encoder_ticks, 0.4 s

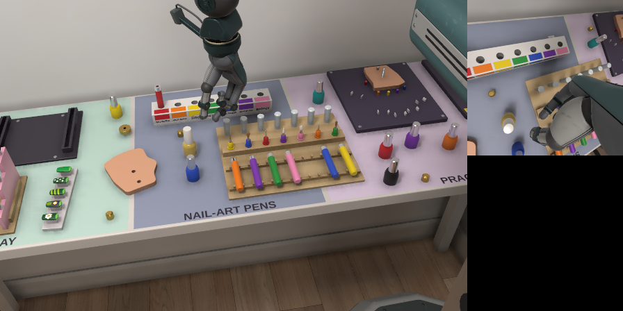R joints -55 65 90 28 117, 342 445 101, -31 50 -81, 36 -72 -59, 8, tips 15 31 124, 15 63 125, 6 44 74. Torso joints 825. Base. Camera -391 500 674, 72 -9 -68, -17 -98 -5
1422,2782,3074,2364,3375,8,15,31,124,15,63,125,6,44,74,825,0,0,2048

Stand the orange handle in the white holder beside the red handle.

1358,2893,2871,2754,3597,8,15,31,124,15,63,125,7,44,74,825,0,0,2048
